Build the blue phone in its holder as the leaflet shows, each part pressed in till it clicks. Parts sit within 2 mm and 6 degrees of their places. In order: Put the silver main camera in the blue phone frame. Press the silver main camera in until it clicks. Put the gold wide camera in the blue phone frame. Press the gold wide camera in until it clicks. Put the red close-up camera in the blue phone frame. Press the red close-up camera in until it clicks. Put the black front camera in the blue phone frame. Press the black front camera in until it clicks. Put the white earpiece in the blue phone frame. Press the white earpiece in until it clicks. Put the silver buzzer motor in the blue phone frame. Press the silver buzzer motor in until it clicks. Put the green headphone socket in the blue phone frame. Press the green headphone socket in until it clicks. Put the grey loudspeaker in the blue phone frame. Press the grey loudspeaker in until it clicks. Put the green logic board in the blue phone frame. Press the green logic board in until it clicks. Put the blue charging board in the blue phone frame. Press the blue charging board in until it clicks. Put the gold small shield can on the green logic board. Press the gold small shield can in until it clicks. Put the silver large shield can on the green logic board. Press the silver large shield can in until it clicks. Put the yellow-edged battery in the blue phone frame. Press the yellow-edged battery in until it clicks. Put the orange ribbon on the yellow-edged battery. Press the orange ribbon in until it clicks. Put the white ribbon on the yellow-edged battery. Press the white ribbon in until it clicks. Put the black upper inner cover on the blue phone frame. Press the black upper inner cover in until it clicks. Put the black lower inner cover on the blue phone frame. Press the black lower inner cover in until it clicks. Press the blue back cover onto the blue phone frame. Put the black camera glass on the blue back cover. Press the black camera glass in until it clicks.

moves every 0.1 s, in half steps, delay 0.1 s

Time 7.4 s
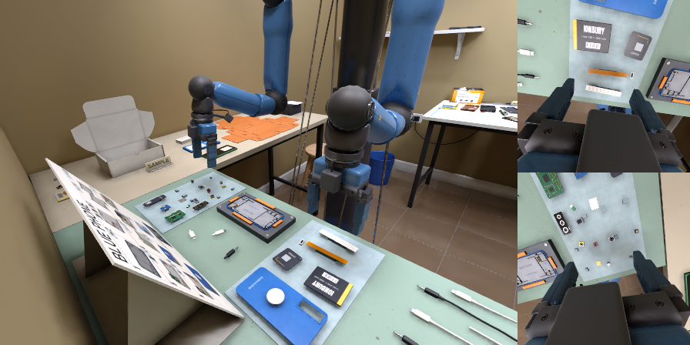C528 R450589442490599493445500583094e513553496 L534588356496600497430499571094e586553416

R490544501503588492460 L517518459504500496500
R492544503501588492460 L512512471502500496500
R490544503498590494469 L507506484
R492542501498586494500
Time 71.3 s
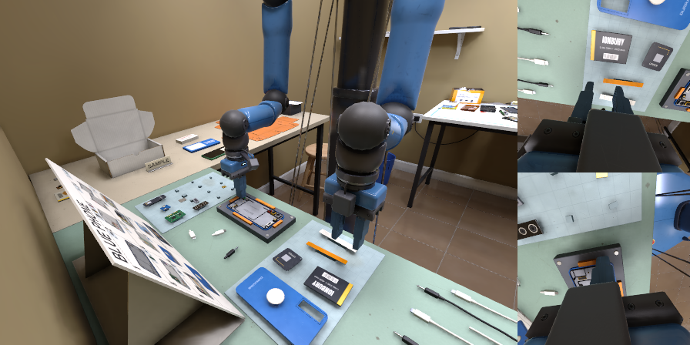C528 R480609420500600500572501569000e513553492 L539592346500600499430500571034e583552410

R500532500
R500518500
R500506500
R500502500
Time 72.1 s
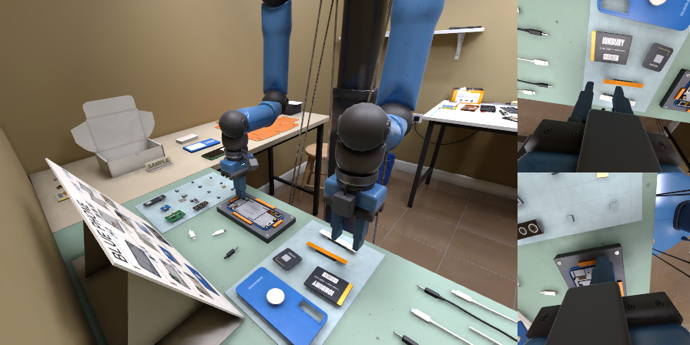C528 R480609419500600500572500570000e513553492 L538592346500600500430500571034e583552410

R498484500500500500524
R476482500504498504500
R452486503509496509500
R424490503515492515500
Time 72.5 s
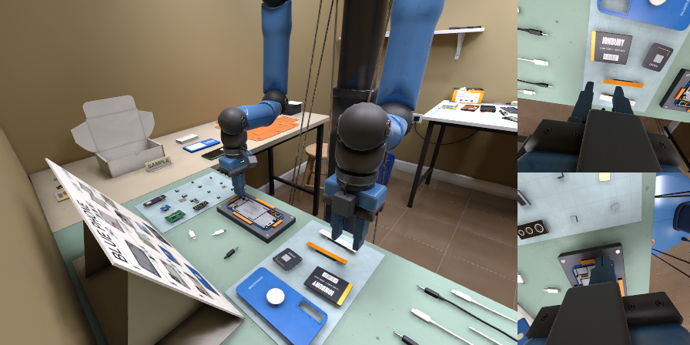C528 R478606420499600501572500570007e513553491 L538592346500600500430500571034e583552410

R402494502517490519500
R394500501519490519500
R398504501519490519500
R420506503513492517500
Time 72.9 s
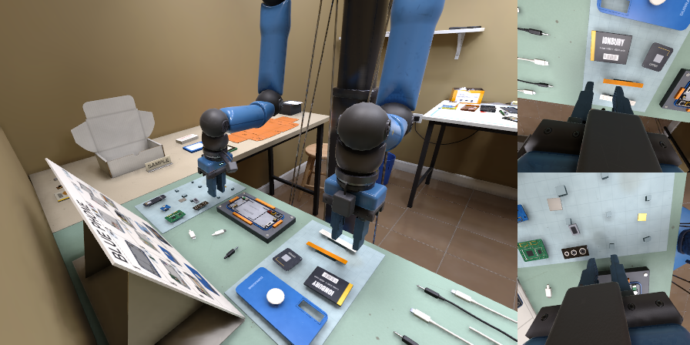C528 R455605420484598515566499575024e504550479 L538592346500600500430500571034e583552410

R446508503509494513500
R472504502
hold
hold
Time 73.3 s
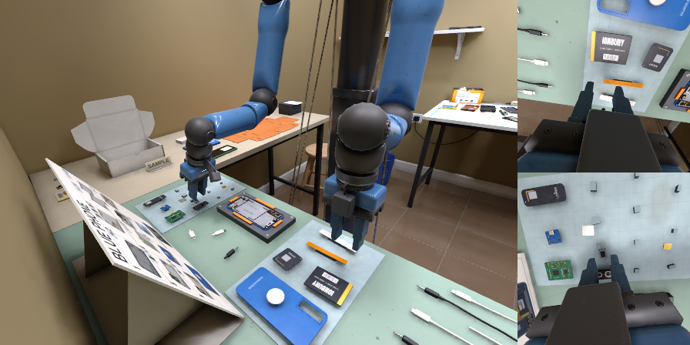C528 R445606421477595520563499577024e502549476 L538592346500600500430500571034e583552410

hold
hold
hold
R496516502500502502500
R494532506500504502500
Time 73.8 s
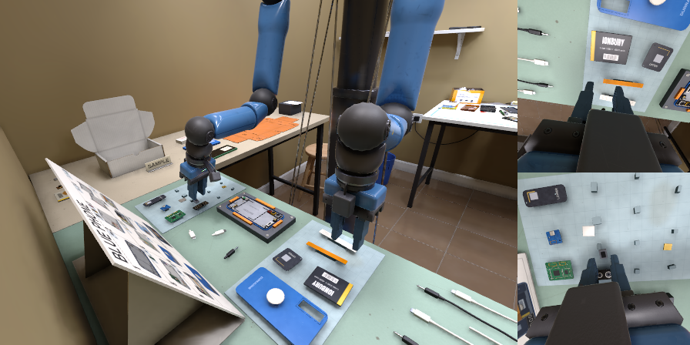C528 R445606421477595520563500577024e502549476 L538592346500600500430500571034e583552410

R494530506
R496520504
R498510502
hold
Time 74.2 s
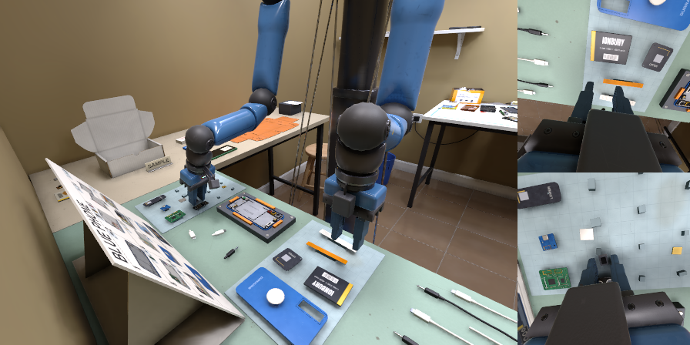C528 R443613421476595520565500576024e501549476 L538592346500600500430500571034e583552410

hold
R500500502500500500486
hold
hold
hold
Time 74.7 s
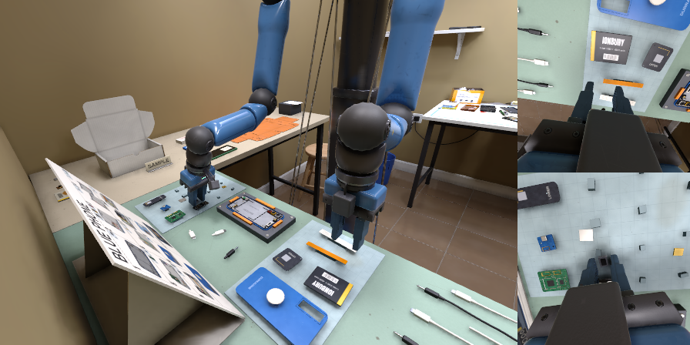C528 R443613422476595520565500576018e501549476 L538592346500600500430500571034e583552410

R500498500500500500496
R502488498
R502476498500500500496
R500470500500500500504
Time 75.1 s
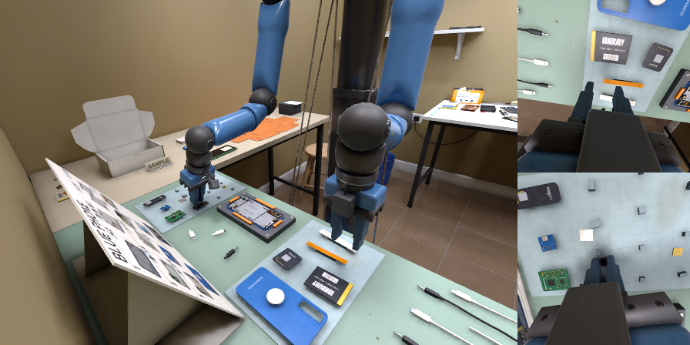C528 R444611421476595520565500576013e502549476 L538592346500600500430500571034e583552410

R500468502
R500480502
R500494500
hold
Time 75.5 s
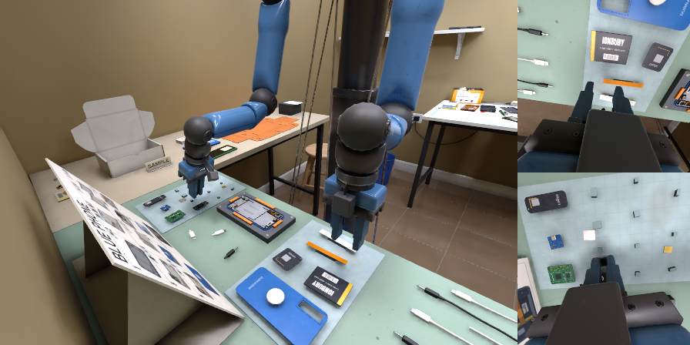C528 R444606422476595520565500576013e502549477 L538592346500600500430500571034e583552410

hold
R512496493498480496500
R529492486495458492500
R541492481493440490500
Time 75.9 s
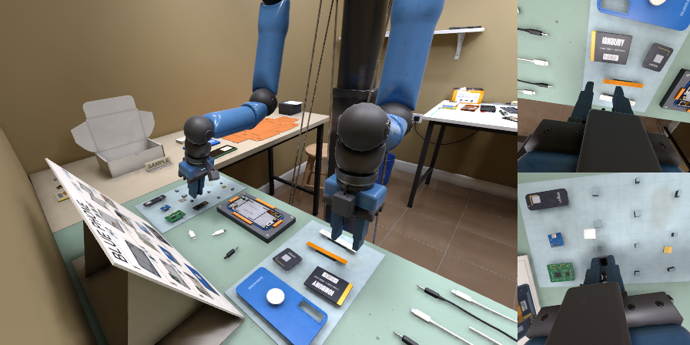C528 R445606421476595518560500580013e502549477 L538592346500600500430500571034e583552410

R551492479495424486500
R556494477497418482500
R558496476497418482500
R564500476501418482500
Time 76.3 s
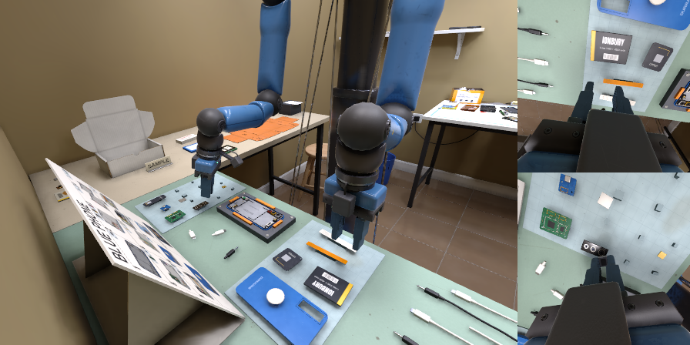C528 R457604416483599501501500600013e508552484 L538592346500600500430500571034e583552410

R568504478505418482500
R563508480507422482500
R553510483507432486500
R535514490505454490500
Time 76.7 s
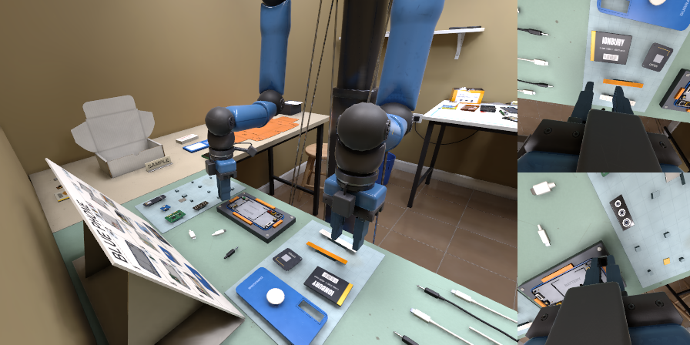C528 R470605411495600498449500586013e509551484 L538592346500600500430500571034e583552410

R518516495504476494500
R506510498502490498500
hold
hold
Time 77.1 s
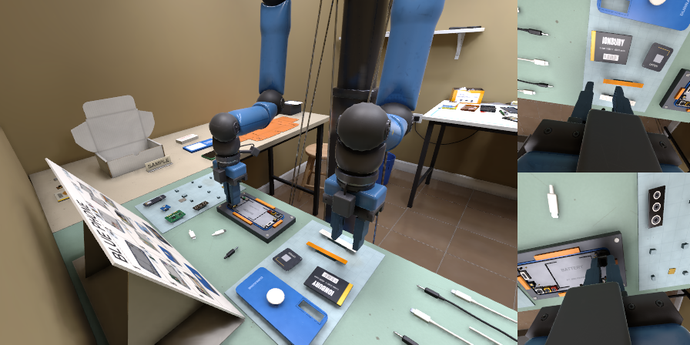C528 R475608410500600500430500572013e509551482 L538592346500600500430500571034e583552410

hold
R500504498500498500500
R500506498
R500504498
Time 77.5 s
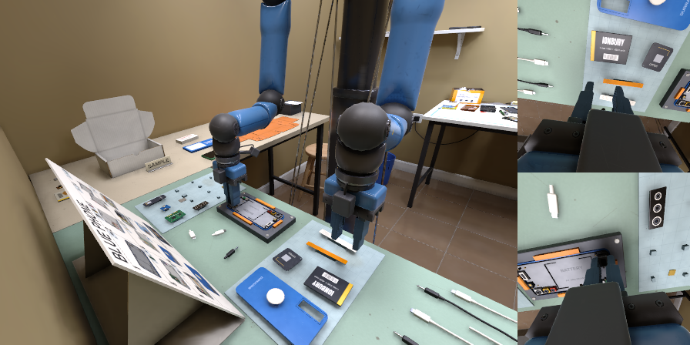C528 R475608409500600500430500571013e509551482 L538592346500600500430500571034e583552410

R500502500500500500510
R502500500500500500506
hold
hold
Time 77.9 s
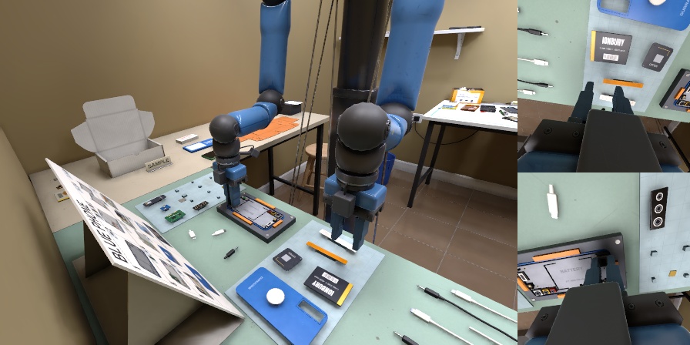C528 R475609409500600500430500571017e509551482 L538592346500600500430500571034e583552410

R500498500
R500496500
R498492500
R494494500
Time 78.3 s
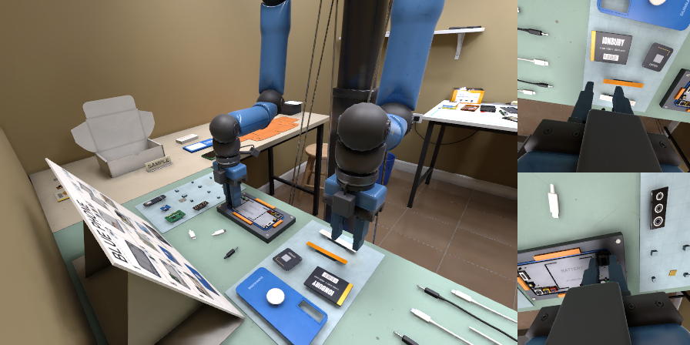C528 R475608409500600500430500571019e509551482 L538592346500600500430500571034e583552410

R490496499
R492498501
R498500502
hold
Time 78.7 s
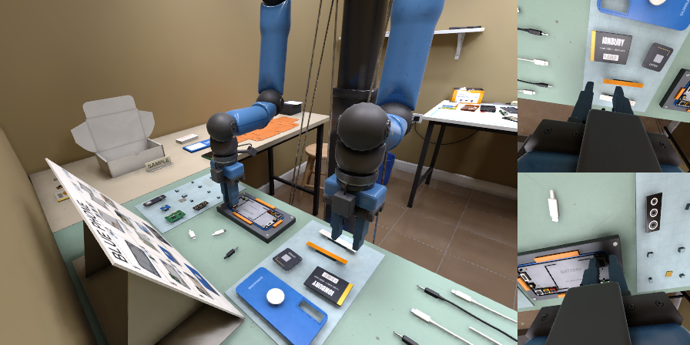C528 R473608409500600500430500571019e508551481 L538592346500600500430500571034e583552410

R502500500500500500481
hold
R500500500
hold
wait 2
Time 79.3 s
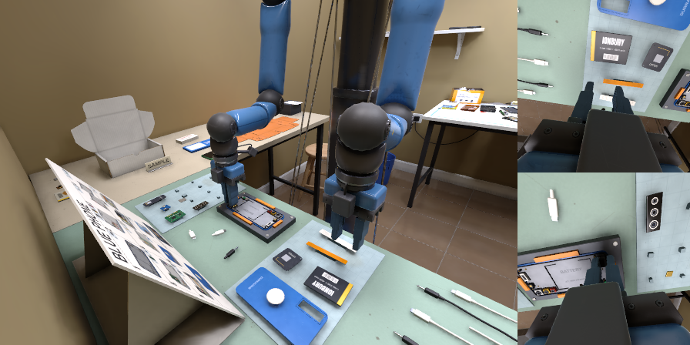C528 R473608409500600500430500571005e508551481 L538592346500600500430500571034e583552410

R500500500
R500508500
R500518500
R500524500
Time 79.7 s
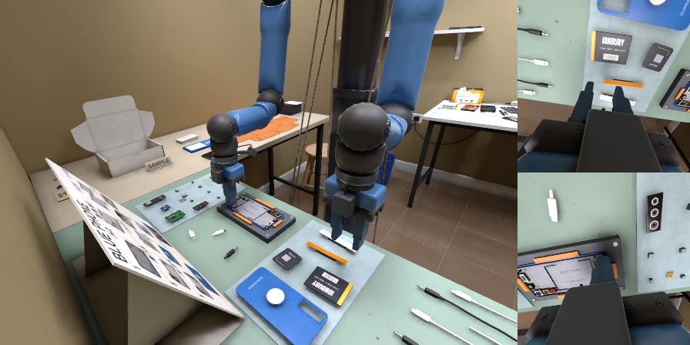C528 R473608409500600500430500571000e508551481 L538592346500600500430500571034e583552410

R500532500
R500534500
R500532502
R500520502
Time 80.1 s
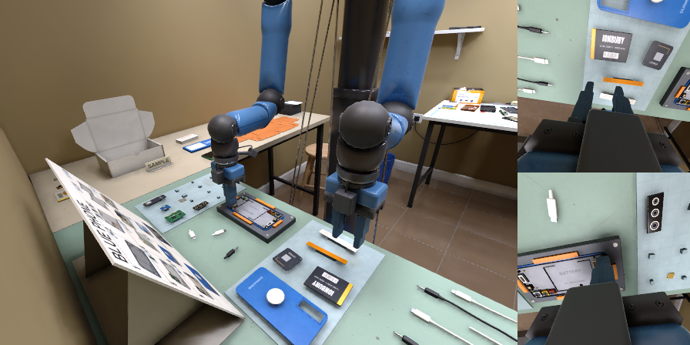C528 R473609409499600499430500571000e508551481 L539592347500600499430500571034e583552410

R500506500
R502504500
R502502500
hold
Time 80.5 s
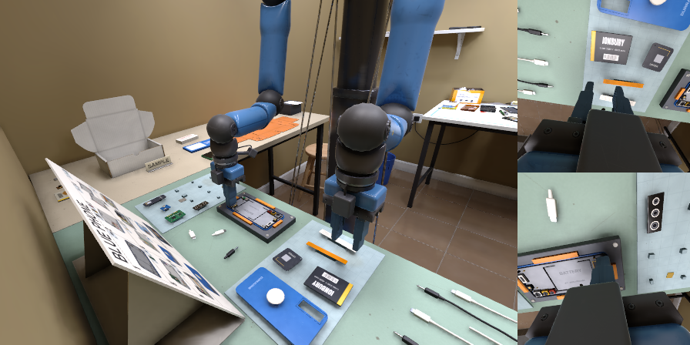C528 R473609409500600501430500571000e508551481 L538592346500600500430500571034e583552410

hold
R500494500
R496484500500500500540
R480484497500500500540
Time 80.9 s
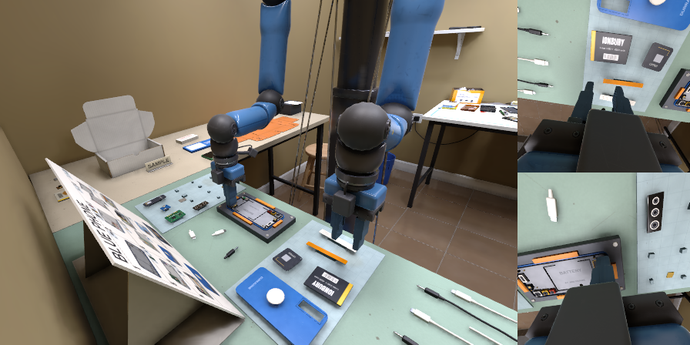C528 R473608409500600500430500571000e508551481 L538592346500600500430500571034e583552410

R458488491500500500540
R433490488500498500540
R413492484500498500527
R403494482500498500500
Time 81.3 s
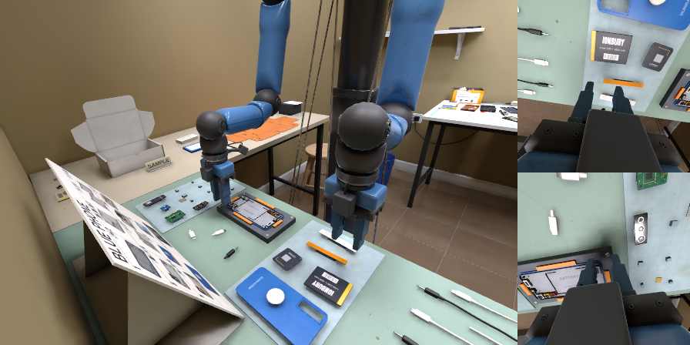C528 R464605408500600500429500571035e504549477 L538592346500600500430500571034e583552410

R401498482500496500500
R405502484
R413504486500498502500
R431504488
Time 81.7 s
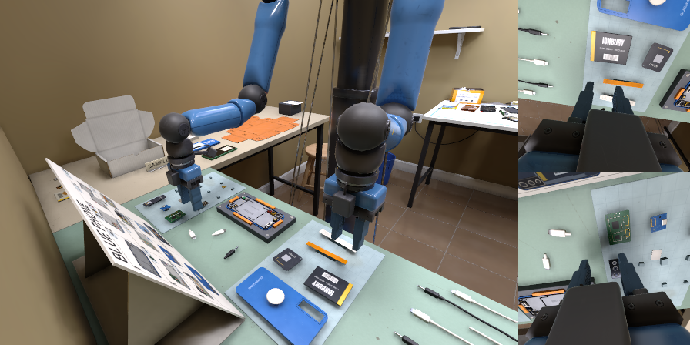C528 R440605403501600500428500569047e488541464 L538592346500600500430500571034e583552410

R454504491
R478502497
R494500500
hold
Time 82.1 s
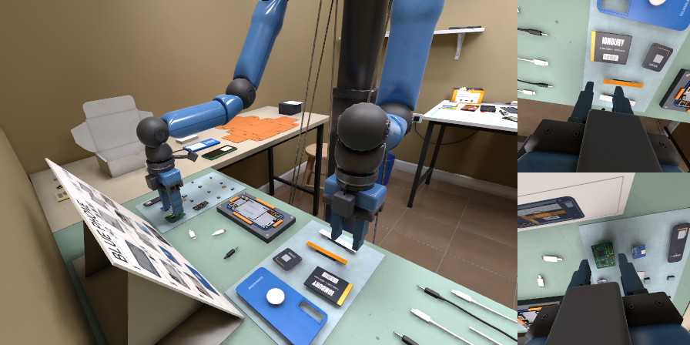C528 R431606402500600501427500569047e484538462 L538592346500600500430500571034e583552410

hold
R502516500
R502532500
R500532502
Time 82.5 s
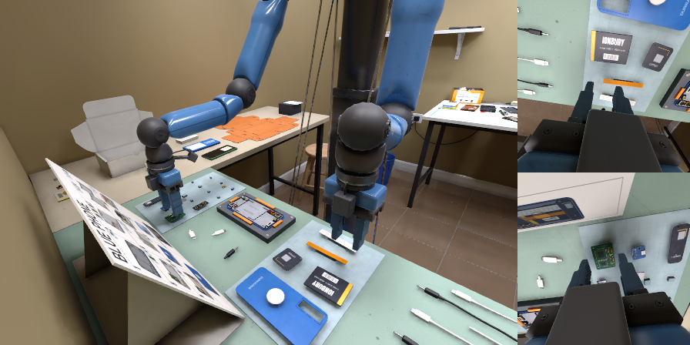C528 R432609402500600500427500569047e483538461 L538592346500600500430500571034e583552410

R500522502
R500510500
hold
hold
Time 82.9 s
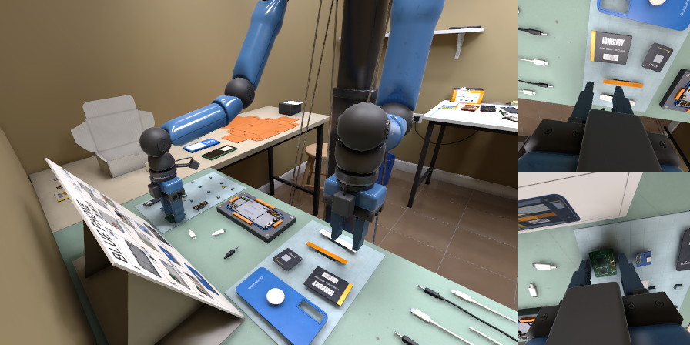C528 R431613402500600500427500569047e483537461 L538592346500600500430500571034e583552410

R502500500498498500486
hold
R500500502500500500500
hold
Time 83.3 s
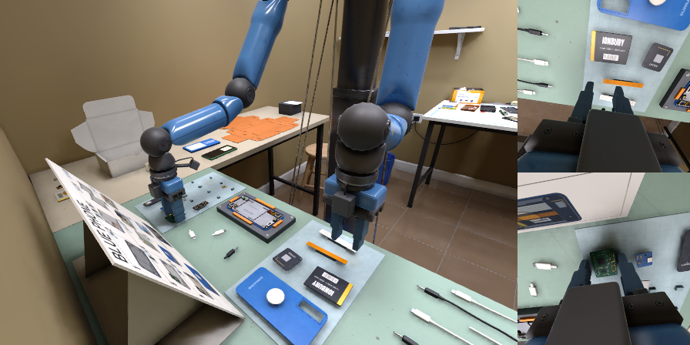C528 R432613402500600500427500568045e483538461 L538592346500600500430500571034e583552410

hold
hold
R500498500500500500494
R500490500
R500480500
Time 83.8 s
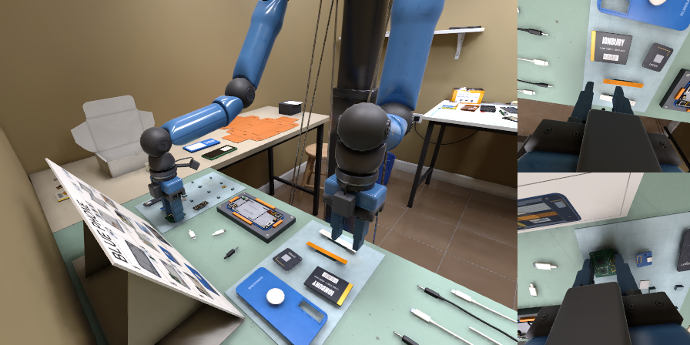C528 R432612402500600500427500568037e483538461 L538592346500600500430500571034e583552410

R500476500
R500476500
R500484502
hold
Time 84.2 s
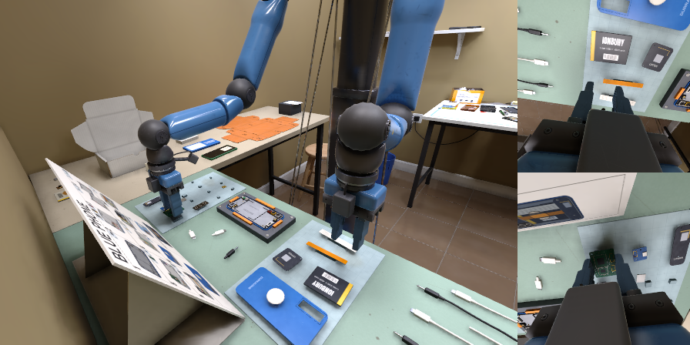C528 R432607402500600500427500568037e484538462 L538592346500600500430500571034e583552410

hold
hold
R524496494
R551492489500502500500
R579490485
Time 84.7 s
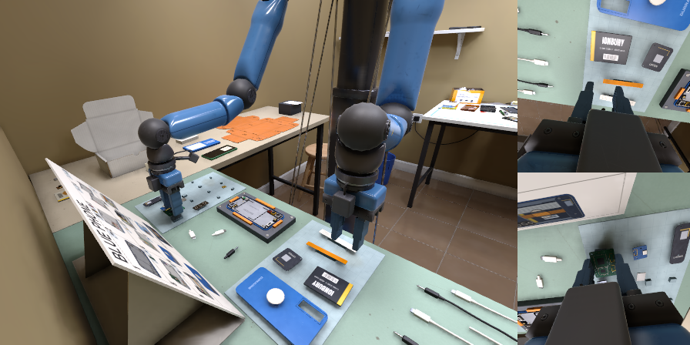C528 R435607401500600500427500569037e487540463 L538592346500600500430500571034e583552410

R597488480500502500500
R605490481
R608492479500502498500
R608496479
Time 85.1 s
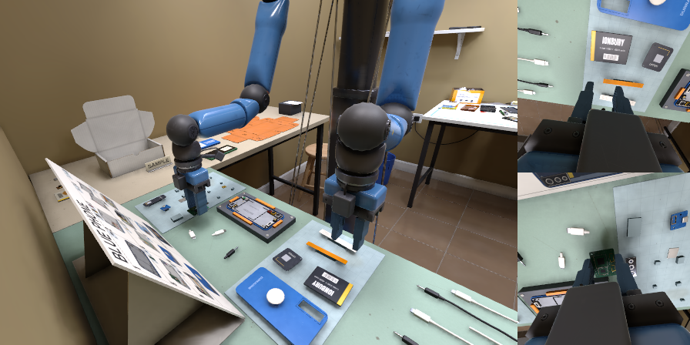C528 R457604397499600500428500570037e499545466 L538592346500600500430500571034e583552410

R608498479500502500500
R610502479
R608504479500502498500
R597506482500502498500
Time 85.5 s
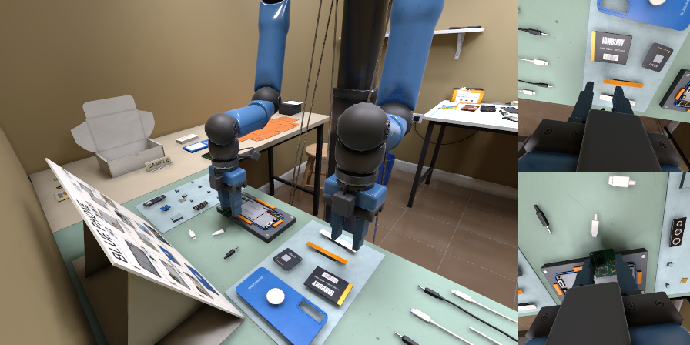C528 R478604393499600500429499571037e506547468 L538592346500600500430500571034e583552410

R583508483
R555512487
R528516494
R510510499
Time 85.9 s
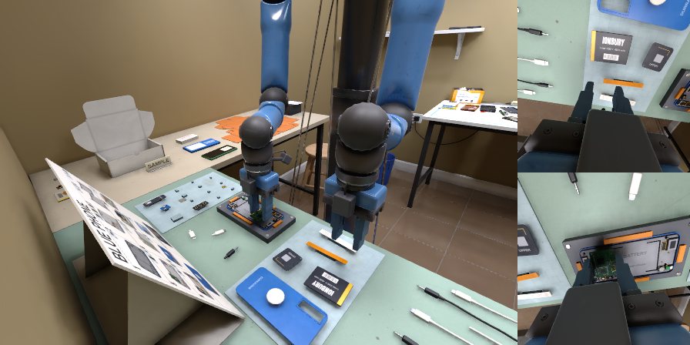C528 R497607389500600500430500571037e511547468 L538592346500600500430500571034e583552410

hold
R500500500500502500500
hold
hold
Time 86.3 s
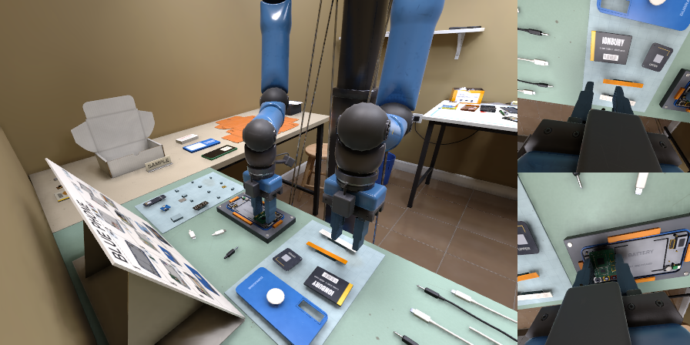C528 R497608389500600500430500572037e511547468 L538592346500600500430500571034e583552410

R500502500
R500506500
hold
R500500502500500500510
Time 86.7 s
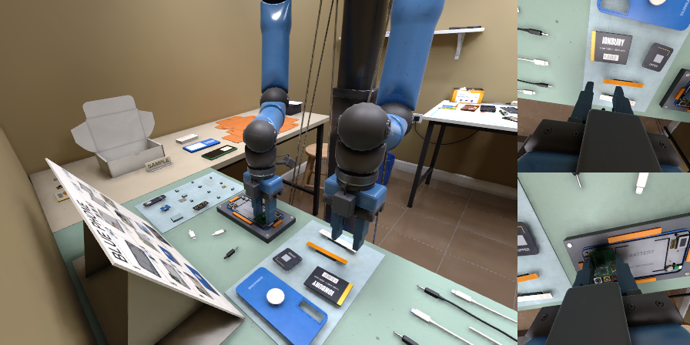C528 R498609389500600500430500572037e511547468 L538592346500600500430500571034e583552410

R500500502500500500506
hold
hold
hold
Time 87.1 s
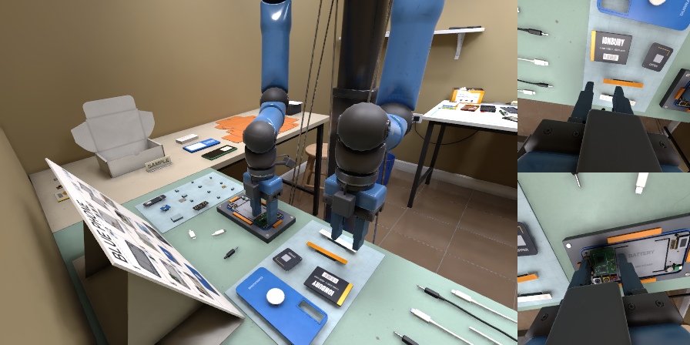C528 R498609389500600500430500572043e511547468 L538592346500600500430500571034e583552410

hold
hold
R500496500
R500494500500498500469
hold
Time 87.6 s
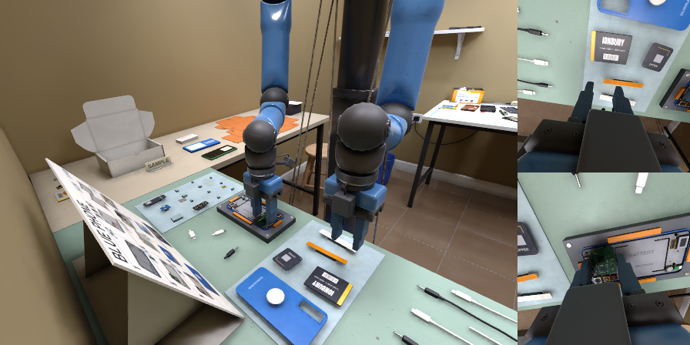C528 R498608389500600500430500572043e511547468 L538592346500600500430500571034e583552410

hold
hold
hold
hold
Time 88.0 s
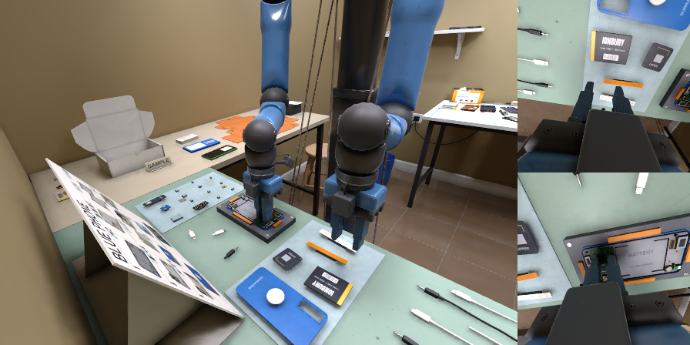C528 R498608389500600500430500571012e511547468 L538592346500600500430500571034e583552410

R500500500
R500510500
R500520500
R500524500
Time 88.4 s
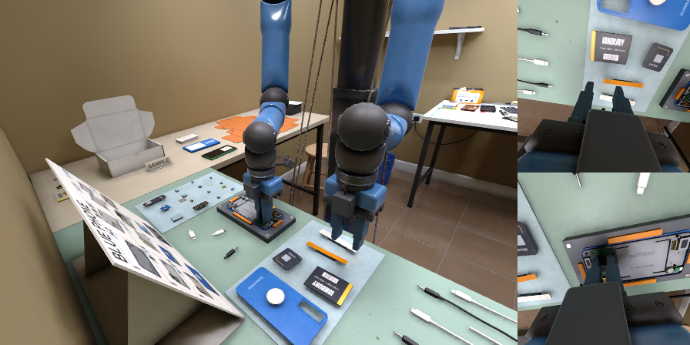C528 R497609389500600500430500571012e511547468 L538592346500600500430500571034e583552410

R500534502
R500536502
R500532502
R500518502
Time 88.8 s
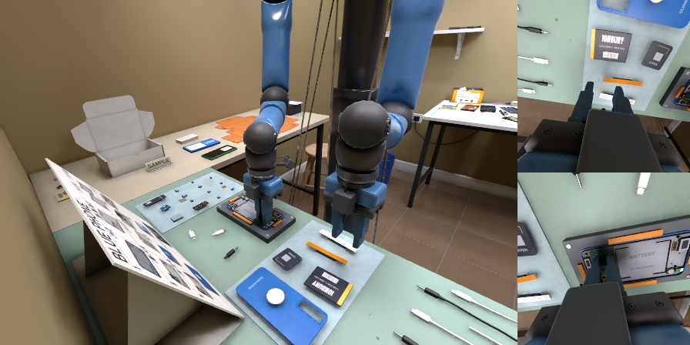C528 R497609389499600500430500571012e511547467 L539592347500600499430500571034e583552410

R500506502
R500502502
hold
R500502500
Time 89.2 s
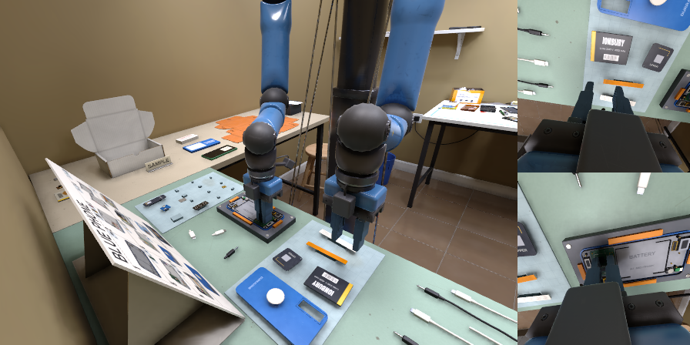C528 R497609389500600501430500571012e511547467 L538592346500600500430500571034e583552410

hold
R500500500
R500492500
R496484502500502500507
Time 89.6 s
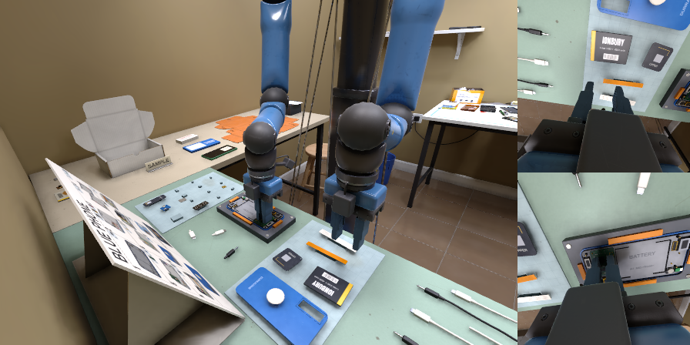C528 R497609389500600500430500571012e511547468 L538592346500600500430500571034e583552410

R480486507500512500500
R457492515500524500500
R430492526500536500500
R410492532500546500500
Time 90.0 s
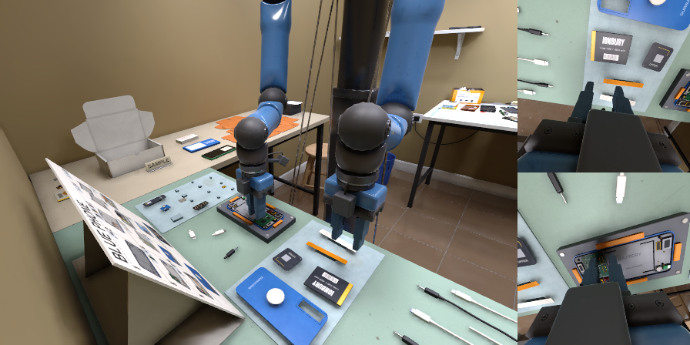C528 R491606391500600500440500580019e510548468 L538592346500600500430500571034e583552410

R398492534500552500500
R394492535500556500500
R393494537500556502500
R393496537500556502500
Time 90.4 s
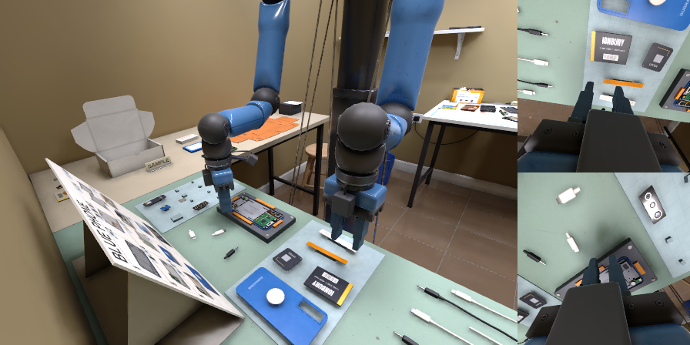C528 R468605399501600500477500597019e504548471 L538592346500600500430500571034e583552410

R392496535500556500500
R392498535500556500500
R393500537502556502500
R395502537502554502500
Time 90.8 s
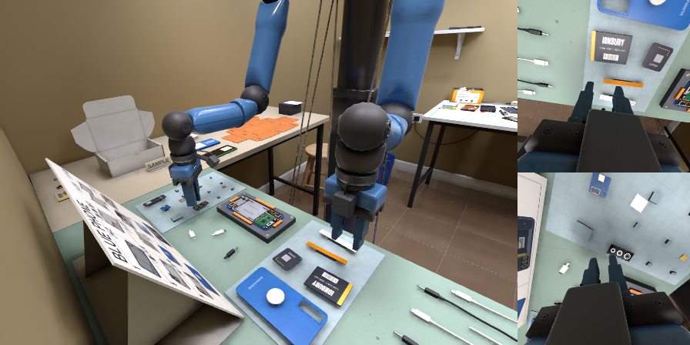C528 R440604408501600500526500597019e492544470 L538592346500600500430500571034e583552410

R398502534500552502500
R406502530500548502500
R428502523500538500500
R453502517500526500500
